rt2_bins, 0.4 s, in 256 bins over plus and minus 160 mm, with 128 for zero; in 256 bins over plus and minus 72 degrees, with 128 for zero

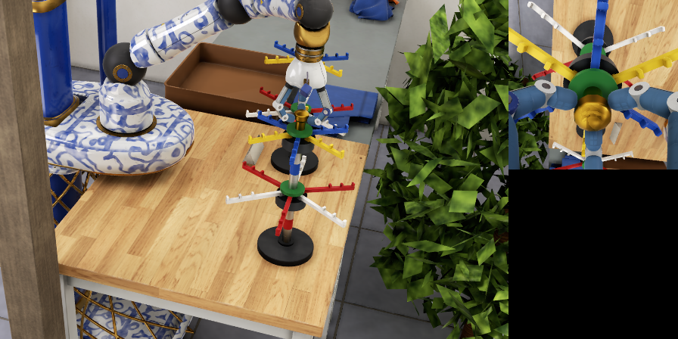R 556 -174 366, 0 -1 -100, -95 33 0, 33, tips 0 -25 132, 20 12 133, -22 13 133. Base. Camera 773 -1547 1132, -19 82 -55, 96 27 7

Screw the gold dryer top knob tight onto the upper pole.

0 129 128 127 128 129 216 178 128 126 129 132 130 128 124 130 127 128 128 128
